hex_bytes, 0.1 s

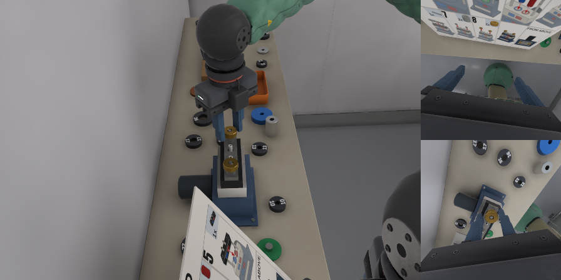R 2 475 547, 0 100 0, 81 -1 59, 34. L 134 400 117, 0 100 0, 17 0 99, 110. Camera 633, -5 67 74, 100 8 0

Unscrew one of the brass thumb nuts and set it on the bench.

7FB7FE8027FD7FDAA4B168007FF800800800800000
